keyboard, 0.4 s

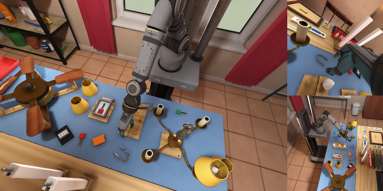R -36 590 194, 10 99 -10, -60 -2 -80, 27, tips 13 12 104, 13 67 105, 5 37 63. Base. Camera 1511, 5 83 55, 100 -6 0

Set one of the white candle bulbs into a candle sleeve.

> a26 f11 w38 i2 q13 j4
